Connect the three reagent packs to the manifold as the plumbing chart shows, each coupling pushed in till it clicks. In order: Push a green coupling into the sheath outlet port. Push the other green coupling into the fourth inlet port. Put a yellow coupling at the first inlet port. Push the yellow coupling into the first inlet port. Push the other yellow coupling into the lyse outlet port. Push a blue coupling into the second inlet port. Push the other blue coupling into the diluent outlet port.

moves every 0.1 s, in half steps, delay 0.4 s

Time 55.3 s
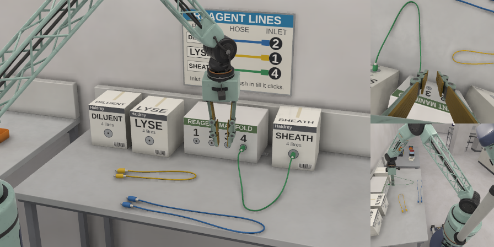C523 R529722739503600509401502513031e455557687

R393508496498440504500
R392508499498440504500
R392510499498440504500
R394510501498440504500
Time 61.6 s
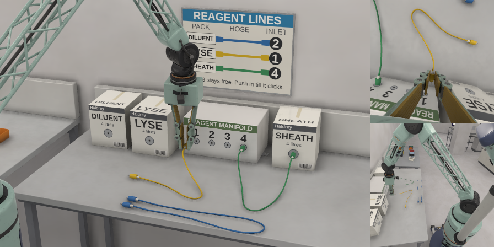C523 R501730752501600507405499531015e443555699

hold
R499500501
hold
hold
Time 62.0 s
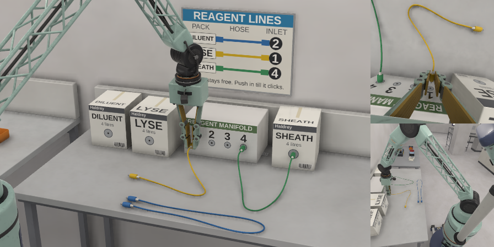C523 R504733758503600507406500534015e444558702

R501500504
R503500509
R505502514
R507500516
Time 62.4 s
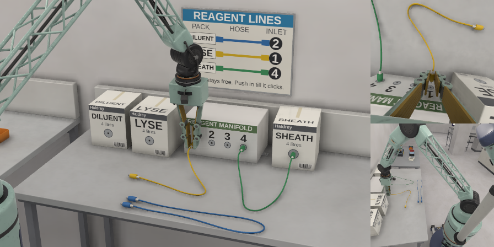C523 R504733758503600508406500535015e444558702

R508500517
R507500516
R507500516
R506500519
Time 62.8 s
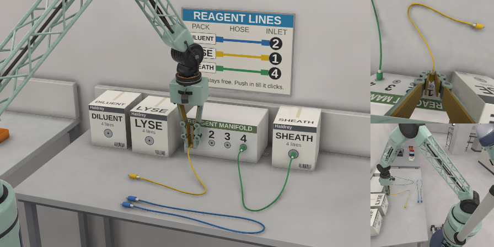C523 R504733760503600507406500535015e444558703

R506500519
R506500519
hold
R503500509
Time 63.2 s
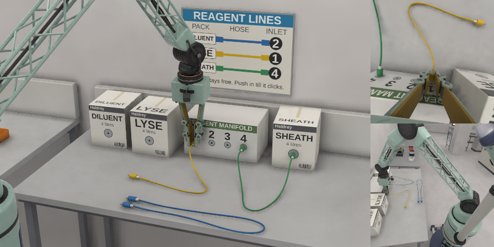C523 R506733762502600507406500535015e445560705

R501500504
R500500500
R499500499
R499500499
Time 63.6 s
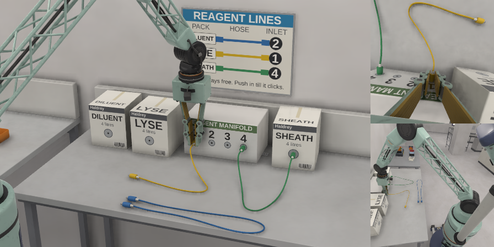C523 R506733764502600506406500535015e445561706

hold
hold
R499500499500500500515
hold
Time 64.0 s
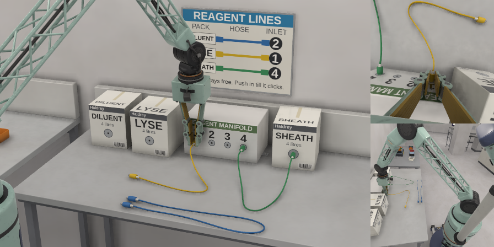C523 R506733764503600507406500535015e445560705

hold
hold
hold
hold
R500496500
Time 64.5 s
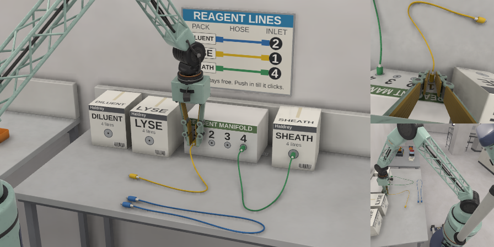C523 R506733764503600508406500535029e445560705

R499490499
R495480491
R489468480500498500500
R481460468500490500500
R469460455500482500500
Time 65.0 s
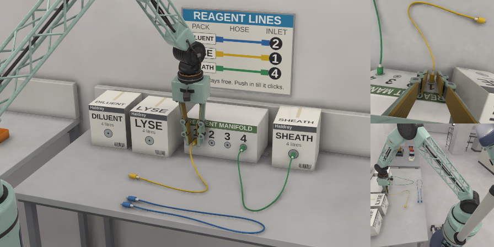C523 R506732764503600508406500535031e445560705

R457470448499470501500
R447480443499458501500
R442490447499450501500
R437498450497446503500
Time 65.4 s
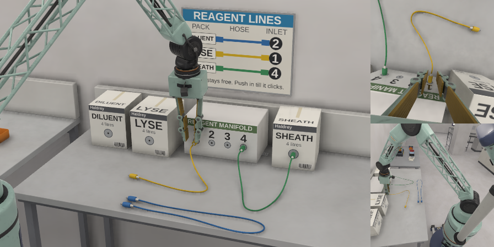C523 R502724757503600508404501528031e440552699

R432502454497442503500
R432506457497442503500
R431510458497444503500
R432512459498444504500
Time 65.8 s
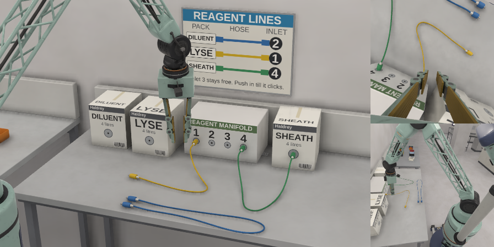C523 R492722747502600509400502498031e435545693

R431514461498442504500
R431518461497444503500
R435524465497446503500
R440528468498448504500
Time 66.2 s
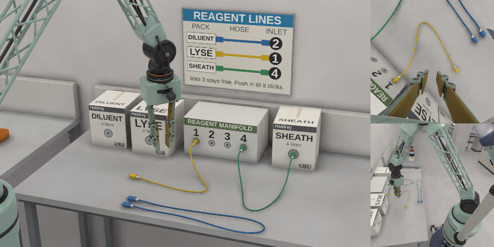C523 R477723737498600508410502457031e430539690

R451532474498456504500
R462530480497468503500
R474526486499480501500
R486518491499490501500
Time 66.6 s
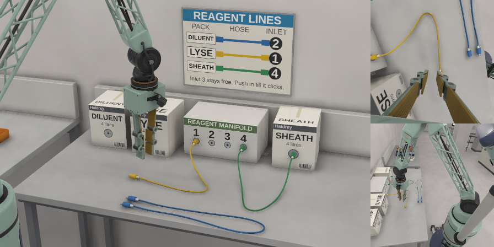C523 R462727729495600506435502424031e427537689

R494510497
hold
R500500500
hold
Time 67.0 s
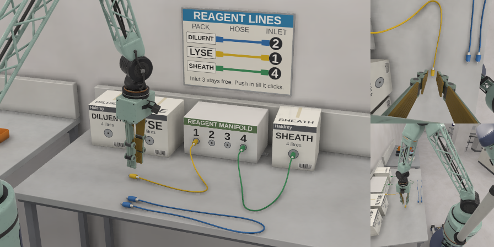C523 R455734725493600504454501411031e428540692

hold
R500508500
R501518501500498500500
R501532501
R500540500
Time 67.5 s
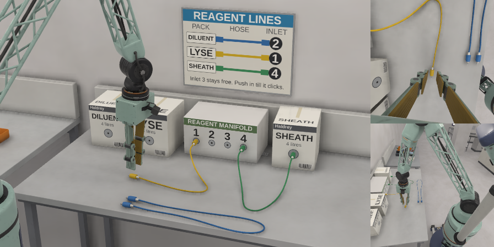C523 R455734725493600504454500411031e429540693

R500540500
R501532501501498499500
R500520500
R501512499
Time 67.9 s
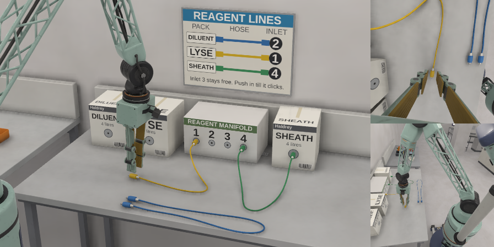C523 R455738725492600504455500411031e431543695

hold
hold
hold
R499500501500500500469
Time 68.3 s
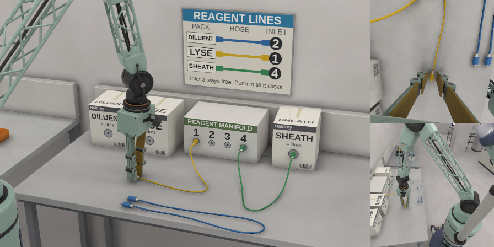C523 R455745725492600504455500410031e435548699

hold
R500500500
hold
hold
hold
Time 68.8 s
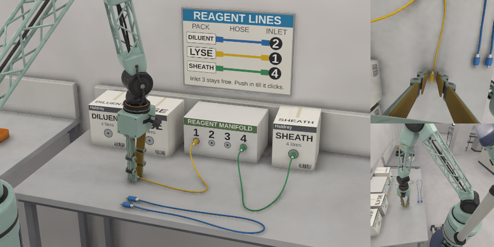C523 R455746725493600504455500410031e436548699

hold
hold
R500494500500502500500
R500486500500504500500
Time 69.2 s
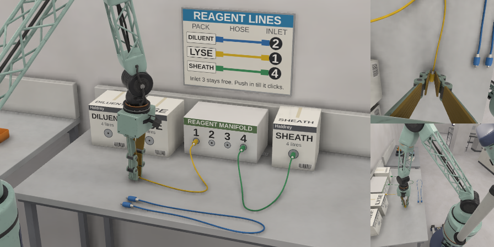C523 R455746725493600504455500410016e436548699

R499474501500510500500
R498464504500518500500
R500454508499532501500
R500450514499544501500
R498454521499550501500
